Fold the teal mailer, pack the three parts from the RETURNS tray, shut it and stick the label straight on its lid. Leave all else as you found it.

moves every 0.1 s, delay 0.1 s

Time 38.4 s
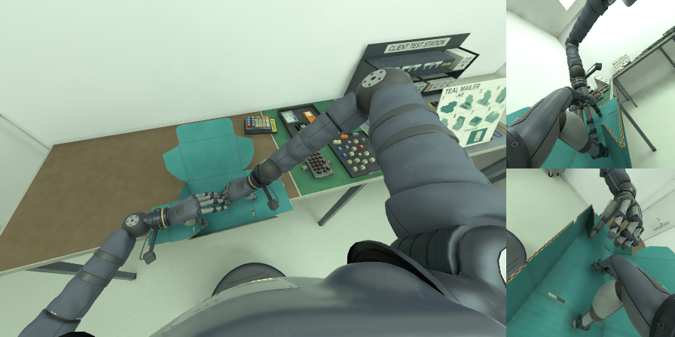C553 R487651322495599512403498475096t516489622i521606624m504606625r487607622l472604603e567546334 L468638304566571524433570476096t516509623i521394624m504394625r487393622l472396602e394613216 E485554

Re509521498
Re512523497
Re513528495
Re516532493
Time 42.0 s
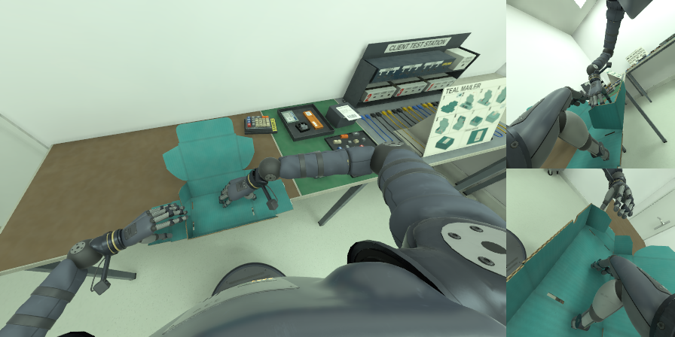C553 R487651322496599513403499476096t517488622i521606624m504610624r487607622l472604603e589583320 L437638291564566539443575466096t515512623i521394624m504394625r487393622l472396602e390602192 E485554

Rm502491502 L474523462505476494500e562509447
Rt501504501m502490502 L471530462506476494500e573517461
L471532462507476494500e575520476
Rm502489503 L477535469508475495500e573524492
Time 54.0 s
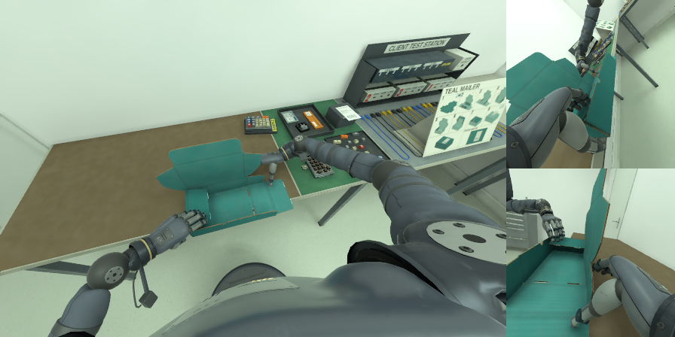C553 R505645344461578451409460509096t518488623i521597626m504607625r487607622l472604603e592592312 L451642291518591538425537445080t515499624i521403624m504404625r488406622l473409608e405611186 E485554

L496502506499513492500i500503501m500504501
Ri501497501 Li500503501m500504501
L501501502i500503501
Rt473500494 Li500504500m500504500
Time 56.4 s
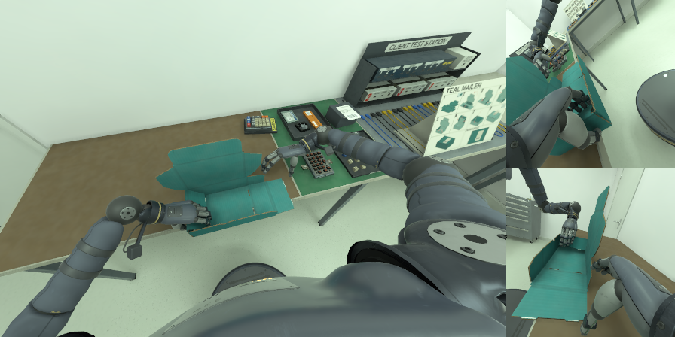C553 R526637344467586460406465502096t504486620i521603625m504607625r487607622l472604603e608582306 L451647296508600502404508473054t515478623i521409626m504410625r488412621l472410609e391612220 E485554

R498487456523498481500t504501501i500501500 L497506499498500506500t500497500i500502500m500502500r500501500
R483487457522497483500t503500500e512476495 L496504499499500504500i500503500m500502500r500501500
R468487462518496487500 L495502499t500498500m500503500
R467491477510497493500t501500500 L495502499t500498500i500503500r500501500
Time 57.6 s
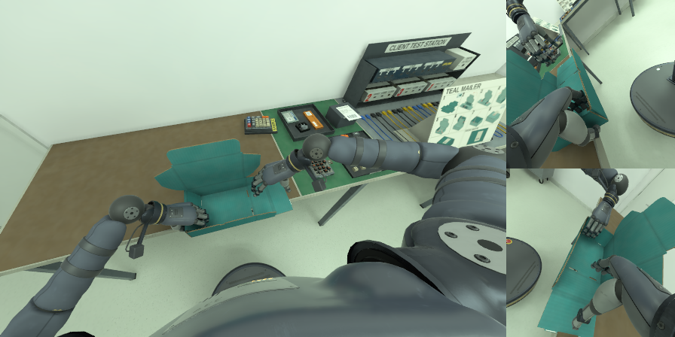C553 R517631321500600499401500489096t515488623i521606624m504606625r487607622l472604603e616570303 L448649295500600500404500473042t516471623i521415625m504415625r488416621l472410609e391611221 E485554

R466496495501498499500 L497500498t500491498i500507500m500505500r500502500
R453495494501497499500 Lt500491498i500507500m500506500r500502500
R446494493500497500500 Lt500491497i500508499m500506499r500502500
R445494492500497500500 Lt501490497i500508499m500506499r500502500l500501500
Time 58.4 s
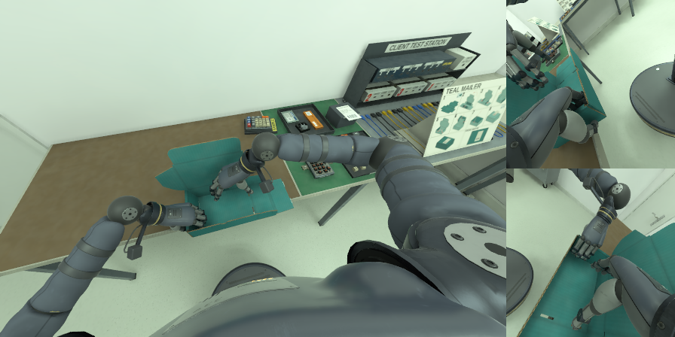C553 R481626316500600499402500482096t515487623i521606624m504606625r487607622l472604603e584581322 L447649295500600500404500473026t516463622i521422625m504422625r488421621l472411609e391611220 E485554

R490499498500499500500 Lt501486495i499510498m500507498r500503500l500502501
Lt501485494i499511498r500503500l500502500
R502499500500500501500 Lt501484493i499512498m501508498r500503500
Lt501483493i500513498r500503500l501500500
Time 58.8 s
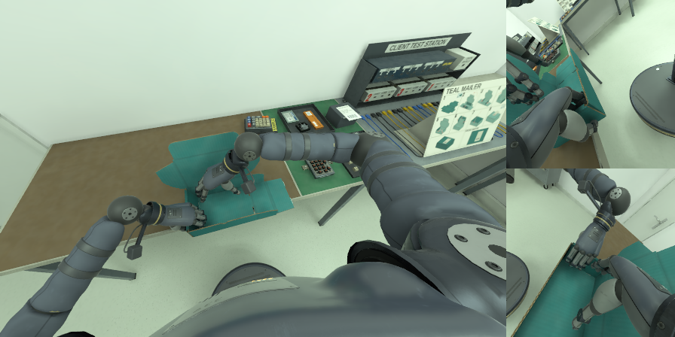C553 R474626315501600500402501480096t515487623i521606624m504606625r487607622l472604603e576581325 L447649295500600500404500473023t516461622i521423625m504423625r488423622l472413610e391611221 E485554

Lt502482493r500504499l500501500
L500499499t502481492m500508498
L501499498i500513498l500501500
hold
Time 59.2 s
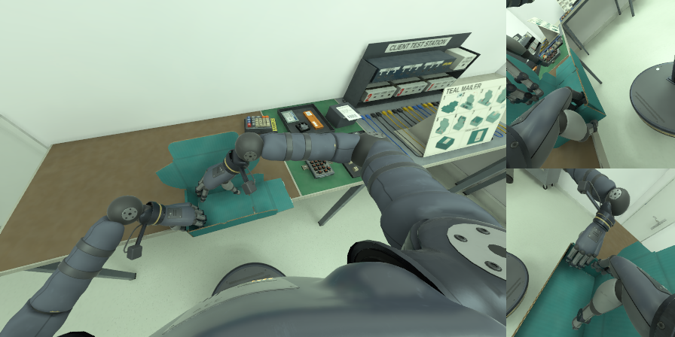C553 R474625315500600500402500480096t515487623i521606624m504606625r487607622l472604603e576581325 L448649294500600500404500473022t516461622i521424625m504424625r488425621l473416610e391611220 E485554

Lt501482492i500514497m500508498l500501500
Lr500503500l500501500
hold
hold
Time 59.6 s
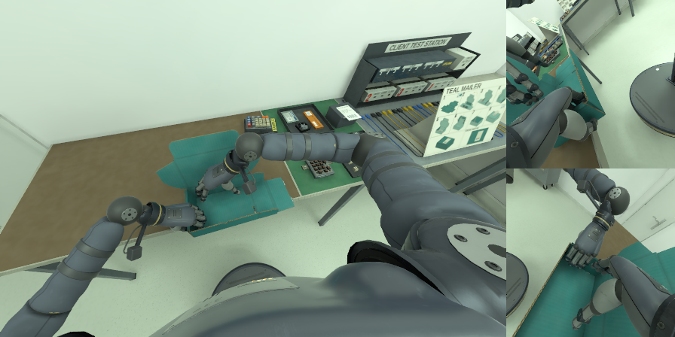C553 R474625315500600500402500480096t515487623i521606624m504606625r487607622l472604603e576581325 L448649294500600500404500473016t516458621i521427625m504427624r488427621l473416610e391611220 E485554

hold
Lm500506499r500503500
hold
hold
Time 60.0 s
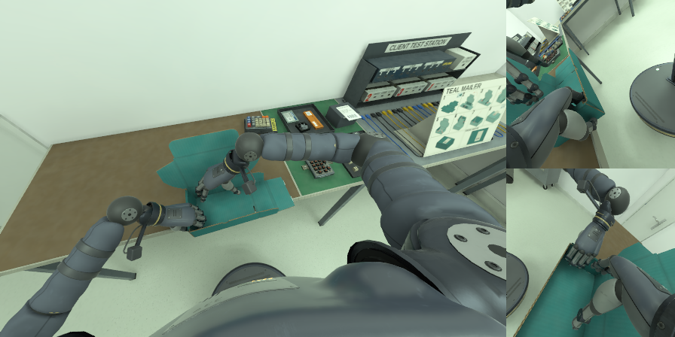C553 R474625315500600500402500480096t515487623i521606624m504606625r487607622l472604603e576581325 L448649294500600500404500473014t516457621i521428625m504428624r488428621l473416610e390611220 E485554

Li499511497m501506498r500503499
hold
Lt500484494
Lr500502500
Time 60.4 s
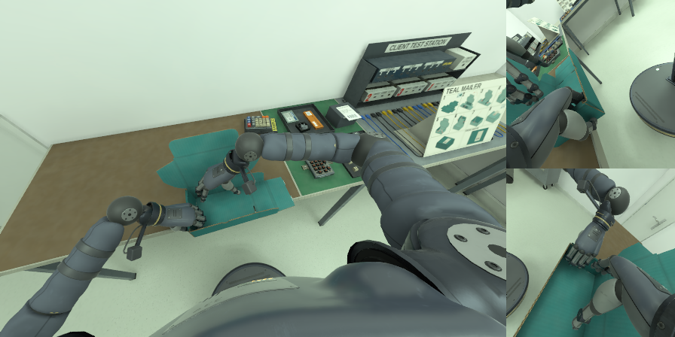C553 R474625315500600500402500480096t515487623i521606624m504606625r487607622l472604603e576581325 L448649294500600500404500473013t516457621i521429624m504429624r488430621l473416610e391611220 E485554

Lt500486494
Lt501487494i500512498m500506499r500503500
Lm500507499
Lr500503499
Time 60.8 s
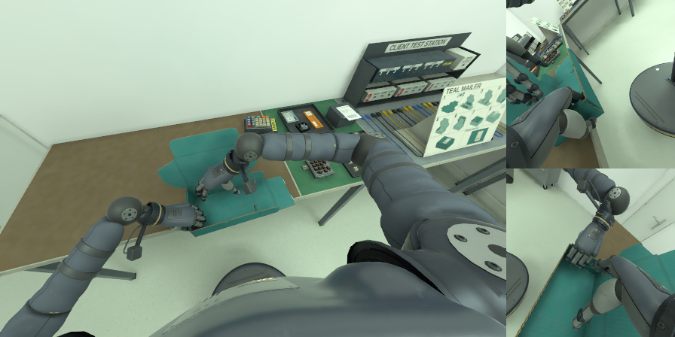C553 R474625315500600500402500480096t515487623i521606624m504606625r487607622l472604603e576581325 L448649294500600500404500473009t516454621i521430624m504430624r488431621l473416610e391611220 E485554

Lr500503499
Rt500505502i500498501m500498500r500498500l500498501 Lt500488495
R496500500500500499500t500514502i500490501m500490500r500490500l500492504 L501499500500501501500t500487494i500510497m500505498
R491501500501500497500t500514501i500489501m500488500r500488500l500490505 L502499500500502502500i500510497m500505498
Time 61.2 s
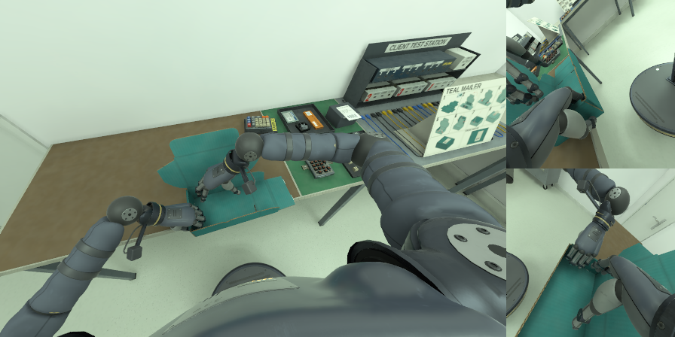C553 R474625315500600500402500480096t515488623i521606624m504606625r487606622l472603603e576581325 L448649294500600500404500473006t516453621i521432624m504432624r488433620l473416610e391611220 E485554

R487501500501499496500t500511500i500488500m500488500r500489500l500495502 L502500500499503502500t501487495i500510497m500505498r500502500
R486501501501499495500t500503501i500499500m500501500r500496500l500501500 L502500500499503502500
R486501501501500495500t500492499i500501500m500499500r500500499l500499500 L503500500499503502500
R486501500501500496500t500495498i500498500m500497500r500498500 L504499500500503502500t500487494i500511497m500505499r500502500
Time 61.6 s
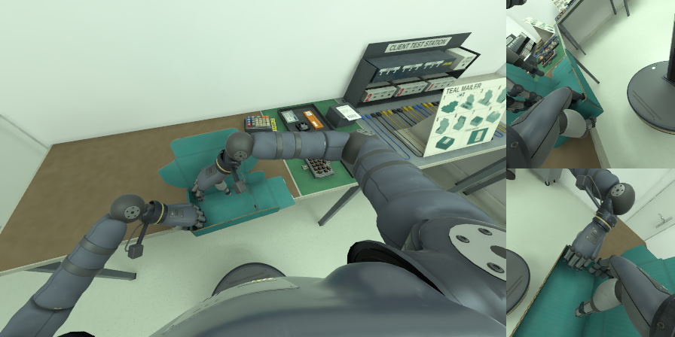C553 R469626315505600501402505480075t515504626i521592625m504594625r487594622l473592608e569580327 L448649294497600499403497477005t516452621i521433624m504433624r488434620l473416610e391611222 E485554

R486501500501499496500m500495500l499500500 L502499500501502498500
R486501500501499496500l499503499 L500499500502501492500i499512497
R486501500501499496500t500502499r500499500 L497499499502500488500
R486501500501500496500t500504500 L497498499503500487500m500506498r501502499
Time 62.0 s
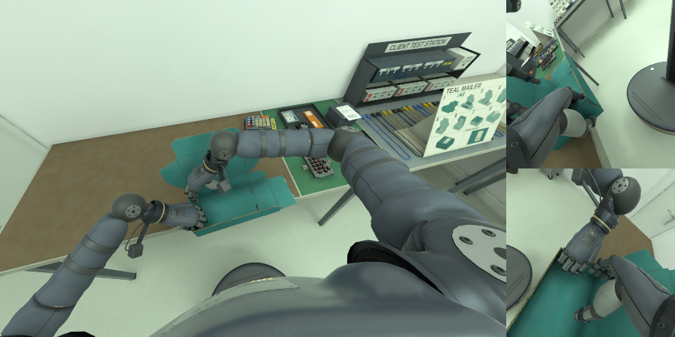C553 R463626315512599502403512479077t515499625i521591625m504591625r487592622l473590609e559579329 L449648294501600500402501480004t516452621i521432624m504434624r488435621l473416610e391611222 E485554

R486501501501500496500t500512501i500494501m500496500 L497499500503500487500
R487501501501499496500t500501500i501500500m500499500 L498499500503500487500
R487501500501499496500t500500499i500501500 L500499500501500494500
R487501500501500495500t500497499 L501500500499500504500
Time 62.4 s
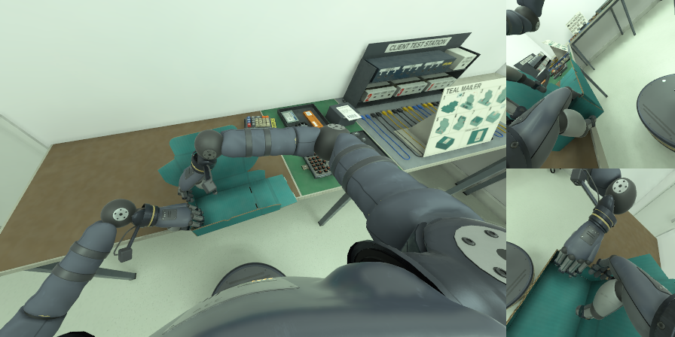C553 R458627316518598504404518478067t515506625i521587626m504589625r487591622l472592608e551578329 L449648294520598504404520480004t516452621i520433625m504434624r488435620l473416610e390610217 E485554

R490501500501500497500t500499500m500501500 L502501500498500511500
L503501500498500513500
L503501500498500509500
hold
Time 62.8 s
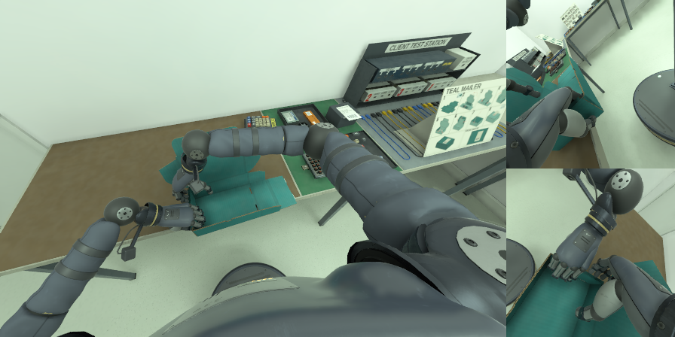C553 R454627316522597505405523478072t515503624i521590626m504590625r487591622l472592608e545577329 L449648294508600502402509480004t516452621i520433625m504434624r488435620l473416610e390610220 E485554

hold
L499500500i500513496r500501500
hold
R503500501500499500500 L499499500500501497500
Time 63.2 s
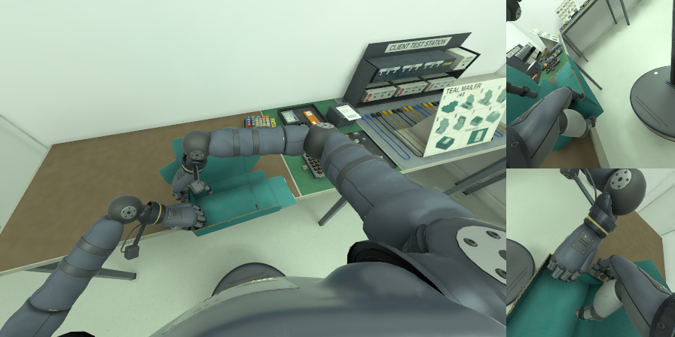C553 R454627316522597505405523478072t515503625i521590626m504590625r487591622l472592608e545577329 L449648294505600501402506480004t516452621i520433625m504434624r488435620l473416610e390610221 E485554

R508501502500497500500 L499498500501503493500
R508501501 L499498500502504491500t500488495m500506497
L499498500502505490500
L498498500501505490500
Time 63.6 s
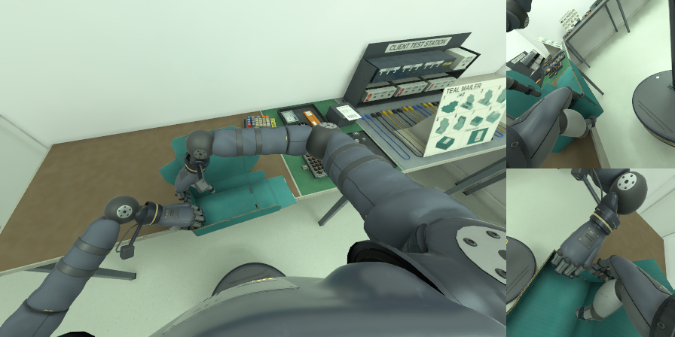C553 R456628316522597506406523476072t515503625i521590626m504590625r487591622l472592608e547577329 L449648294514599502402514483004t516452621i520433625m504434624r488435620l473416610e390610220 E485554

L498498500501505490500
L500499500501503497500
L502500500500501507500
L503501500499501514500
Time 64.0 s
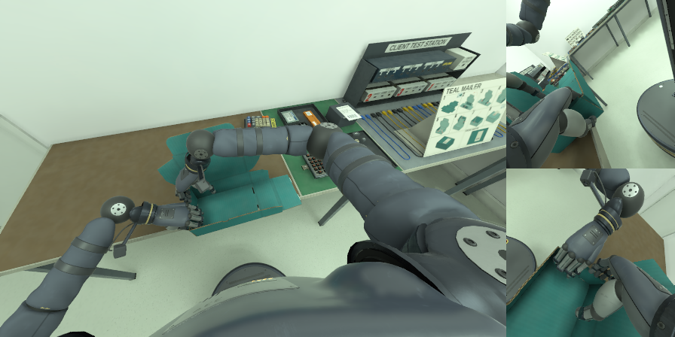C553 R456628316522597506406523476072t515503625i521590626m504591625r487591622l472592608e547577329 L449647294525597503404525490004t516452621i520433625m503434624r488435621l473416610e390610219 E485554

L503501500498500515500
L502501500499500510500
hold
L500500500500500501500
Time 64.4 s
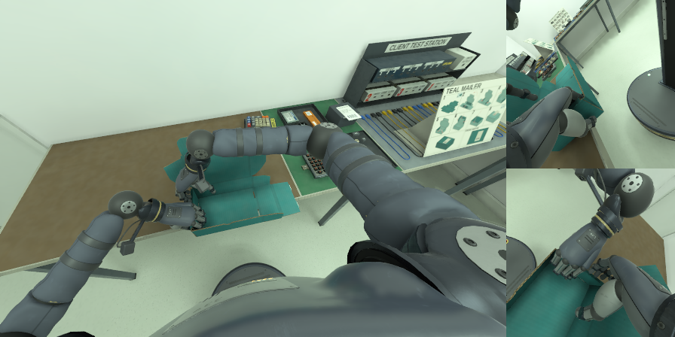C553 R456628316522597506406523476072t515503625i521590626m504591625r487591622l472592608e547577329 L449648294506600501401506490004t515453622i520433625m503434624r488435620l473416610e389610224 E485554

hold
hold
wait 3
L501499499
hold
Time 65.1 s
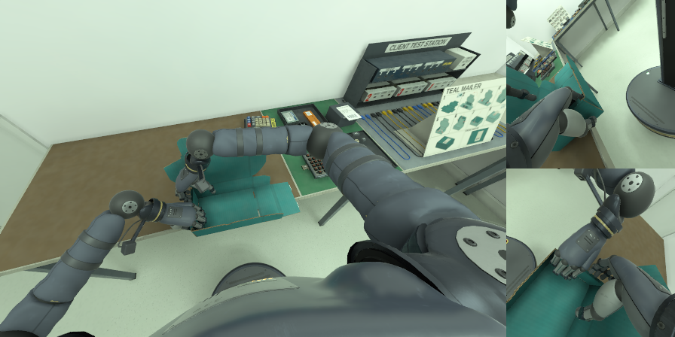C553 R456628316522597506406523476072t515503625i521590626m504591625r487591622l472592608e547577329 L449648294505600501401505490004t515453622i520433625m503435624r488435620l473416610e390610224 E485554

hold
R503501500500505500500 L500500500
R505503500500509500500
R504505499500507500500
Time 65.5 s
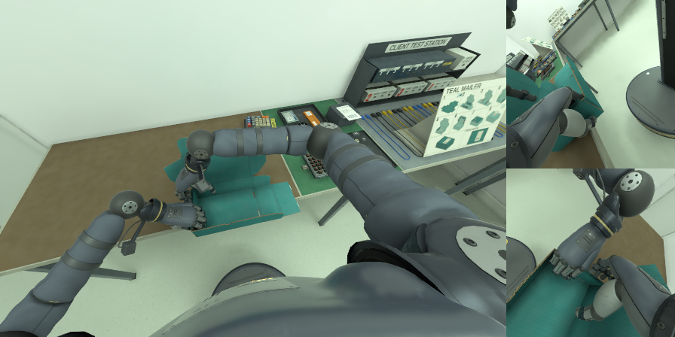C553 R456628316522597505405523477072t515503625i521590626m504591625r487591622l472592608e547577329 L449648294505600501401505490004t515453622i520433625m503435624r488435620l473416610e390610224 E485554

R502507499 L500500500
R500508500 L500501500
R500509500 Lt499485493i501514496m501506498r499502499
R501511501 Lt500481491i501516495m501507498l500501500
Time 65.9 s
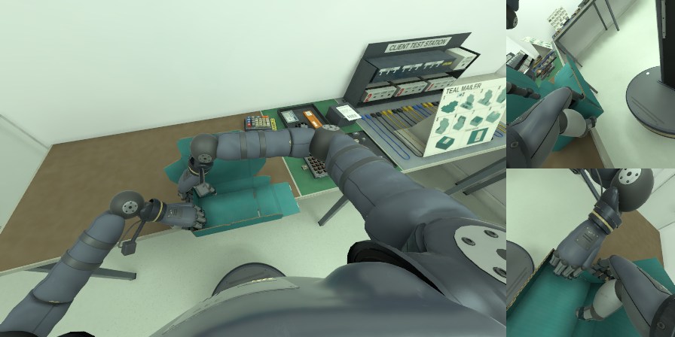C553 R457629316521598504404522484072t515503625i521589626m504590625r487591622l472592608e549579329 L449648294505600500401505490004t515453622i520433625m503435624r488435620l473416610e389610224 E485554

R502513502i500503500 L500499501t501477488i500517494m501508497r500503499
Rm499504500 L500499501t501474486i499518494
Ri499505500 Lt501473485i499519493m500509496l500501500
Rm499505501
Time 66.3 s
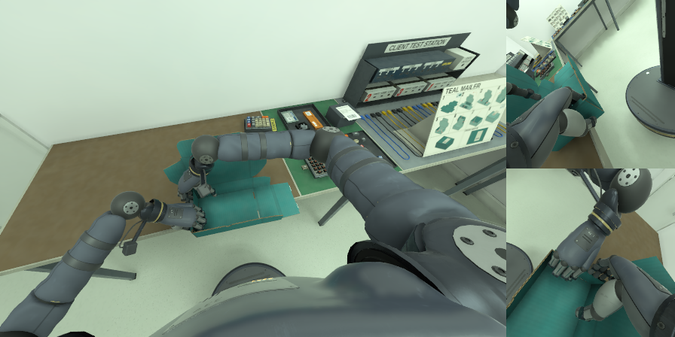C553 R457630316519598503403520484070t515503625i522588625m505588625r487591622l472592608e549580329 L449649294505600501401505490004t515453622i521434625m504435624r488437620l473417610e389610225 E485554

Ri498506500m499506501 Lm500510496
R502511502501501496500 Ll500501500
R502512502i498506500m499507501 L500498501
R502512501m499509502
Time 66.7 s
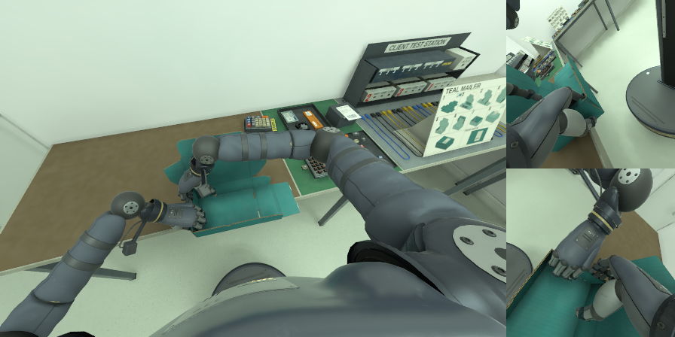C553 R457631316519598503403520484071t515503625i520592626m504586624r487591622l472592608e549580329 L449649294505600501401505490003t515453622i521434625m503436624r488437620l473418610e389610224 E485554

R503513501i500501499m499510502 L500500501
R503514502m499511503
R503514502i501498500m498513503 L500500501t501476487i499518493m501509496
R503515502i501498500m498514503 L500500501t500483492i499514495m501507497r500501500
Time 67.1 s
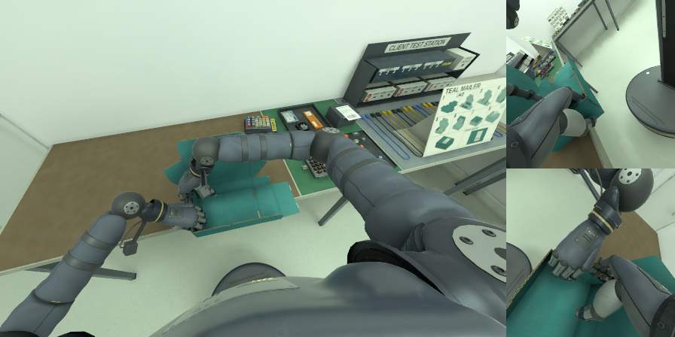C553 R456631316519598504403519484072t515503625i520594625m505585623r487591622l472592608e549580329 L449649294505600501401505490003t515453622i521434625m503436624r488436620l473419610e390610225 E485554

Ri501497500m497516503 Lt500484493
Rm497517503
Ri500497500m497519503 Lt500483492
Ri500497501m496520503
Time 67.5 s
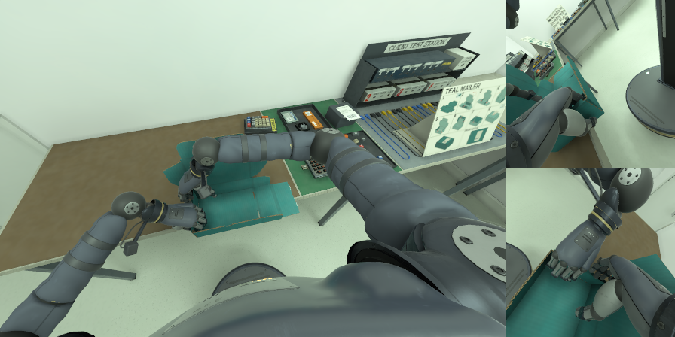C553 R456632316518598504403519484071t515503625i521592625m505585623r487591622l472592608e549581329 L449649294505600501401505490004t515454623i521434624m504436624r488437620l473419610e390610225 E485554

Rm496521503
Rm496522503
L498499503
Ri500496501m495522502 L498498503t500481492m500506498
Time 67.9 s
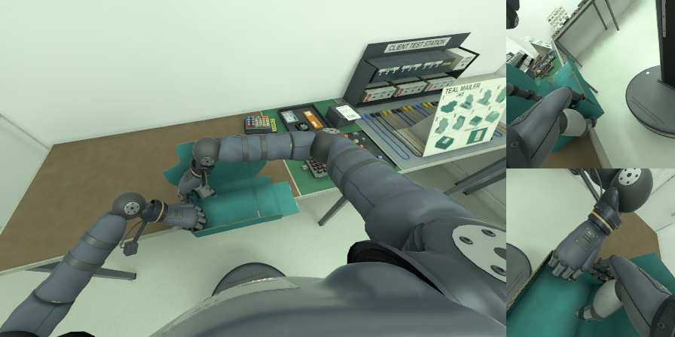C553 R456631316518598504403519484071t515503625i521592625m505586624r487591622l472592608e549581329 L449649295505600501401505490004t515454623i521434624m504436624r488437620l473419610e389610225 E485554

hold
Rm495522501
Ri500496500 Lt500481491
Ri500495500m495523501 Lt501479489i500515495m501507497
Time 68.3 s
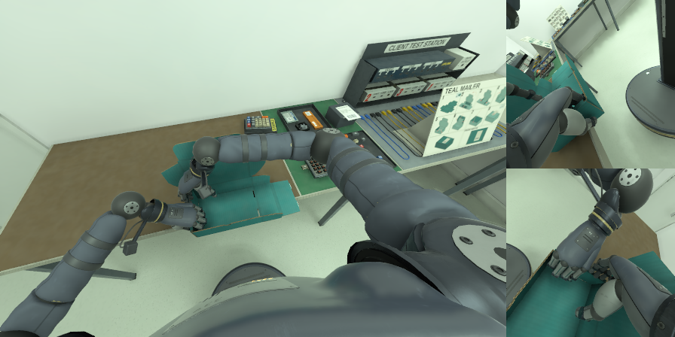C553 R456631316518598504403518484072t515503625i521592626m504587625r487591622l472592608e549581329 L449649295505600501401505490004t515454623i521434624m504436624r488437620l473419610e389610225 E485554

R503511503m495523500 Lt502473485i500518494m501509496
R503503503 L499499503t503470482i500520492m500510495r500502500
R502495504m495523500 Lt501476487i499517494m500509496r500501500
R501488503i500493500m496521499e495488504 Lt500478489m500508497
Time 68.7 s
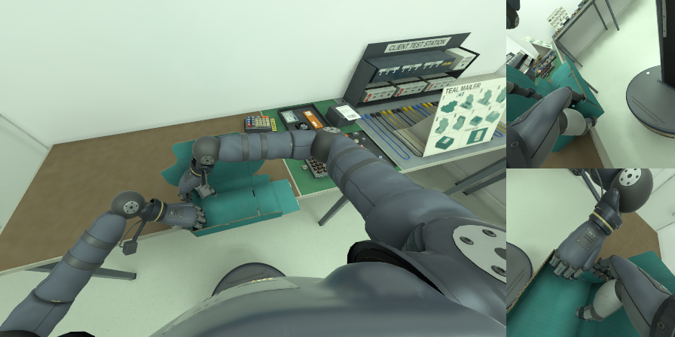C553 R457630316519598504403520484074t515503625i521593625m503591626r487591622l472592608e549580329 L449649295505600501401505490003t516453623i521434625m504436624r488437620l473419610e389610225 E485554

R498486501i500499500m498511499e494487504 L499500500500499500500t501474486i499518494r500502500
R496490499500499499500i500503500m502494500 L499500500500497500500t502470483i500520493m500508497
R494497500500498499500m504483501 L499500501500495501500t502472484i500519493
R493501502m504483500 L498500502500494501500t500480490i500514495m500507497
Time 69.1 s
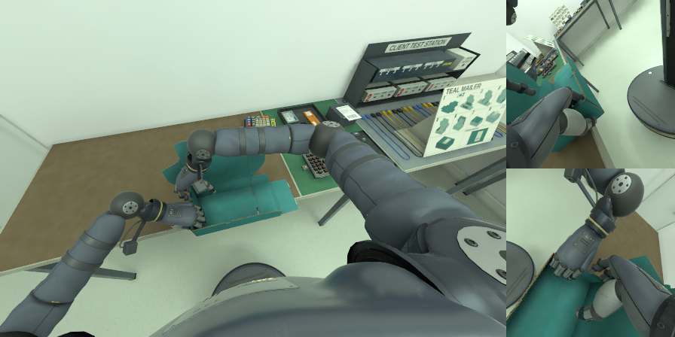C553 R457626316522597504404522484080t515503625i521589626m501606626r487591622l472592608e548576330 L449649295505600501401505487003t515453623i521434625m504436624r488437621l473419610e390610224 E485554

R493501503500499500500m502489500 L498500502499494501500t500482491m501506497
R494501502500498500500 L498500502499494501500t501478489i499515495m501508497r500504499
R495501501m500498500 L499499501500495501500t503473485i499517494
Lt504469482i499518493m500510496r500505498
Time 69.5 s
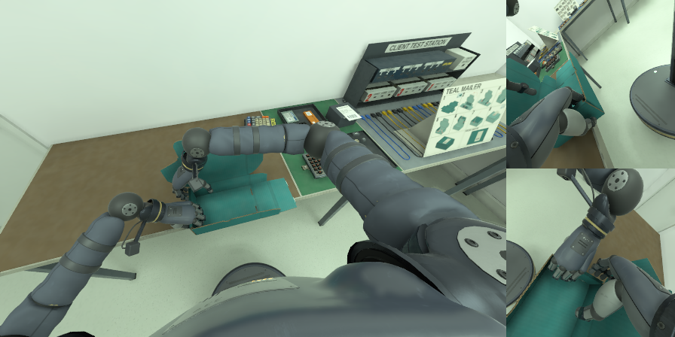C553 R454626317523597504404523481073t515503625i521590626m504592626r487591622l472592608e545576329 L448649296504600500402504478004t515454623i521435624m504436624r487436621l473419610e390610223 E485554

L500500500500499500500t503472484i499517494m500509496
R500500500 Lt502479490i499513496m500507497r501504499
Lt502476488i499515495m501508497r501504499
L500500500
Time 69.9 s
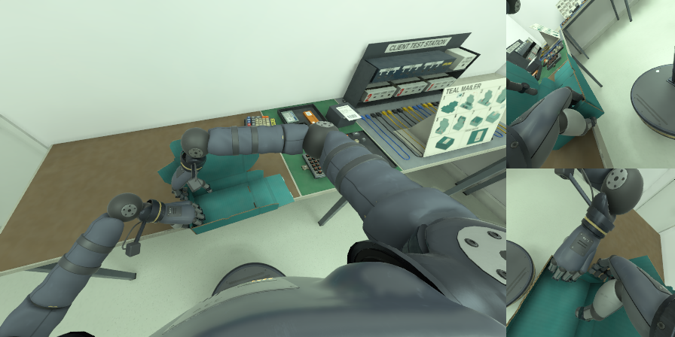C553 R453627317523597504404523481073t515503625i521590626m504591626r487591622l472592608e544576329 L448648296503600501403503477004t515454623i520435624m504436624r488437621l473419610e390610222 E485554

Lt502481491i500513496m500506498
L500501499
L501501498
hold
hold
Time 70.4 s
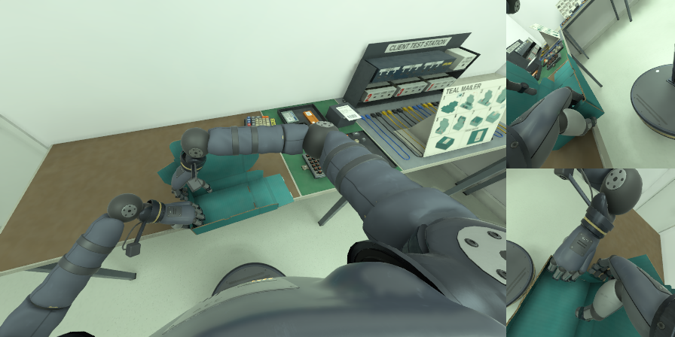C553 R453626317523597504404523481073t515503625i521590626m504591626r487591622l472592608e544576329 L448649296503600501403503477004t515454623i521435624m504436624r488437621l473419610e390610222 E485554

L500500500
hold
R502500499500501500500 L500500500500501500500
R503500498500504500500 L500500499500504500500
R504500497500505500500 L501500498500505500500
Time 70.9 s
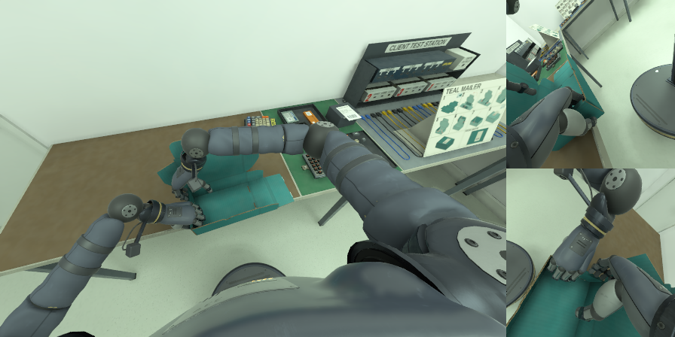C553 R454626317523597504404523483073t515503625i521590626m504591626r487591622l472592608e544576329 L448649295503600501403503478004t515454623i521435625m504436624r488437621l473419610e390610222 E485554

R505500497500505500500 L501500498500505500500
R504500498500504500500 L500500499500504500500
hold
hold
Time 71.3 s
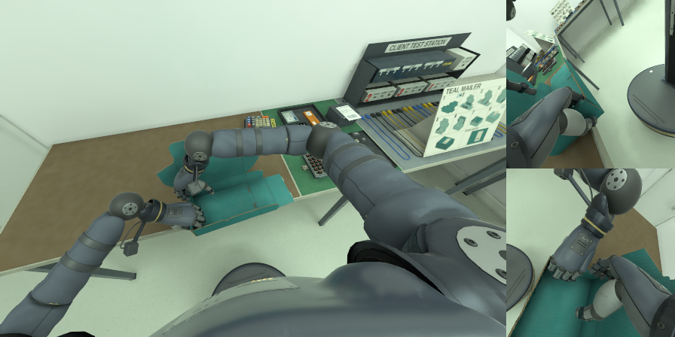C553 R455627316523597502403523489073t515503625i521590626m504591626r487591622l472592608e546577329 L448649295503600501401503484004t516454623i521434625m504436624r488439621l473419610e389609223 E485554

Lt501477489i500516495m501506498r500503499
Lt502471484i500519493m501508497r500504498
R500500499 L501499498500501500500t503470483i499520493
R501500497 L501499497500502500500t502470483
R501500496 L501500496500503500500t502471484i499519493r500503499
R501500496 L501500496500504500500t500479490i500515495m500506498r500502499
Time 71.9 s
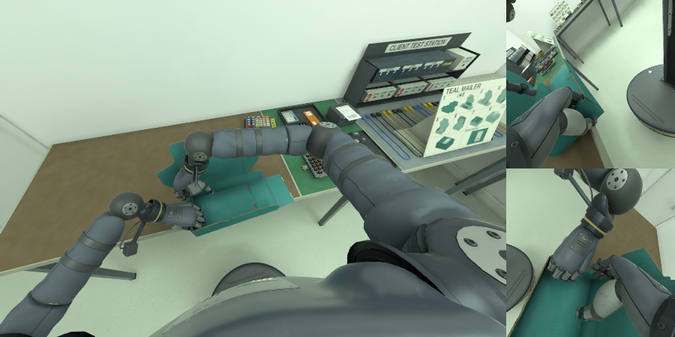C553 R455627315523597502403523489073t515503625i521590626m504591626r487591622l472592608e546577329 L448649294503600500401503486003t516453623i520434625m504436624r488439620l473419610e389609223 E485554

L501500497t500482491m500505498
Lt500478488i500517494m500506497
Lt500481491i501514496m500505498
hold
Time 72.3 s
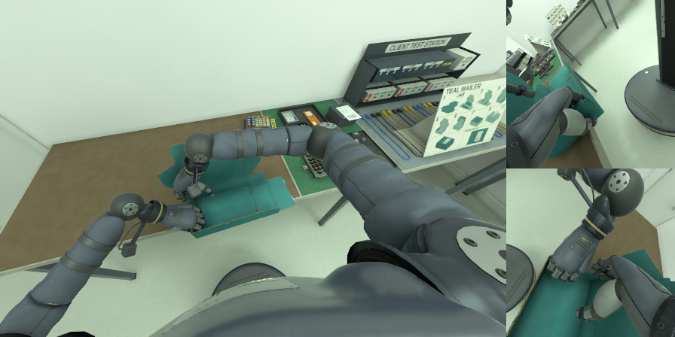C553 R456627314523597502403523489073t515503625i521590626m504591626r487591622l472592608e546577329 L449649293503600500401503489004t516454623i520434625m504436624r488439620l473419610e389609224 E485554

R501500500500499500500t500497500i500504500m500503500r500503500l500504498 Lt500484493i500512497m500504499r500501500
R504500501500494500500t500488500i500512500m500511500r500510500l500508497 L500499500t500493497i499505498m500502499
R509501503500488500500t500485499i500515499m500515500r500514500l499512494 L501498500t499500500i499500500m500499500r500499500
R523502506500489501500 L501498500t500502500i500498500m500498500r500498500l500498500
